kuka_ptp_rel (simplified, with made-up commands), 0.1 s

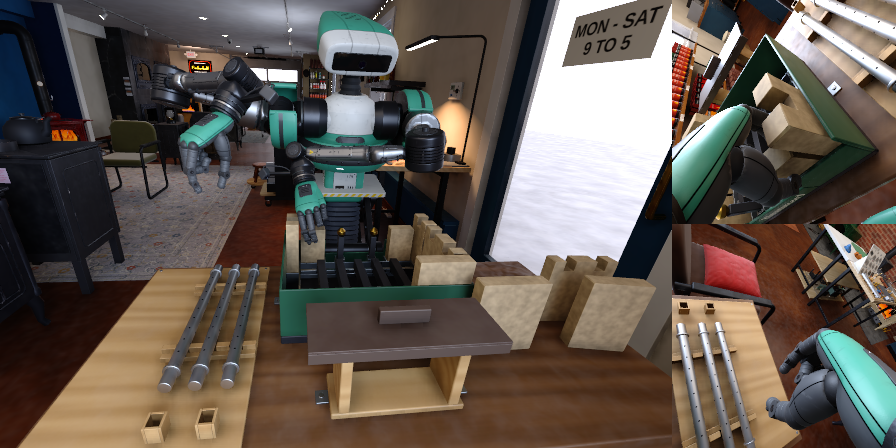R joints 143 73 -123 124 -111 94 -88, 459 -332 284, 1 0 -100, 70 -71 1, 20, tips 15 23 124, 15 71 126, 7 43 74, -10 40 66, -22 39 59. L joints 89 -8 -99 105 51 -110 105, 323 -125 111, -1 25 -97, -100 1 1, 36, tips 15 -22 124, 24 -73 125, 7 -73 125, -10 -43 57, -22 -42 51. Torso joints 243. Base. Camera 1072 -157 455, -92 12 -38, 11 99 4

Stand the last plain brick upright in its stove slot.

R: GRIP(20.0)
L: PTP_REL {A1 0.11, A2 0.00, A3 0.20, A4 0.07, A5 0.12, A6 -0.15, A7 -0.06}
L: GRIP(36.3)
L: SET_ring({ring_x 0.0, ring_y 1.0, ring_z 0.7})
L: SET_little({little_x -1.1, little_y 0.3, little_z -0.8})
